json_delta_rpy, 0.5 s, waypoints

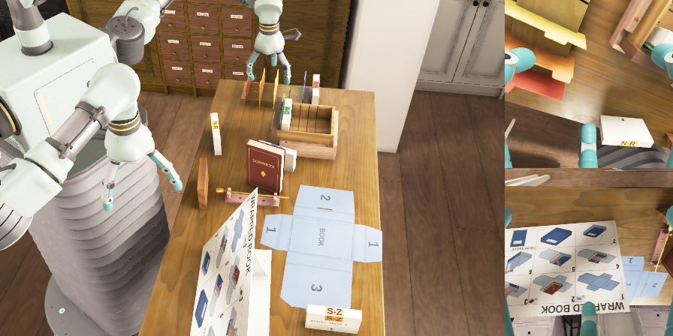R 378 -59 349, 0 0 -100, 0 100 0, 142, tips 0 -82 147, 71 41 147, -71 41 147. L 213 625 162, 6 0 -100, 100 -8 6, 112, tips 0 69 147, 53 -31 147, -53 -31 147. Base. Camera 985 -456 1098, -43 55 -72, 79 61 0

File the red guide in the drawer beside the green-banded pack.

{"right": {"position": {"x": -0.4, "y": -0.4, "z": -0.3}}, "left": {"position": {"x": -113.0, "y": 40.4, "z": -16.6}, "rotation": {"roll": 0.3, "pitch": 3.1, "yaw": -24.8}, "grip": 0.51, "thumb": {"thumb_x": 0.0, "thumb_y": -17.7, "thumb_z": 0.0}, "index": {"index_x": -19.7, "index_y": 11.5, "index_z": 0.0}, "middle": {"middle_x": 19.2, "middle_y": 11.5, "middle_z": 0.0}}, "base": {"forward": 0.1, "left": -0.1, "turn_left": 0.0}}
